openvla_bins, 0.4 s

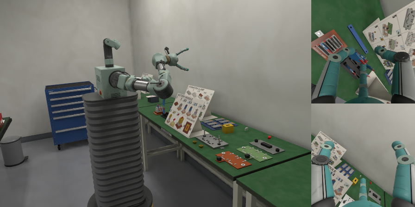R 194 -315 1695, 75 -13 65, 66 11 -74, 142, tips 0 -82 147, 71 41 147, -71 41 147. L 85 -67 2395, 63 65 42, 67 -73 12, 53, tips 0 40 146, 27 -16 151, -28 -15 152. Base. Camera 1504, -6 -97 -24

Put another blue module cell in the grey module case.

128 128 128 128 128 128 255 128 128 128 128 128 128 128 128 128 105 116 152 128 128 128 68 128 128 128 128 128 128 128 128 128 128 128 128
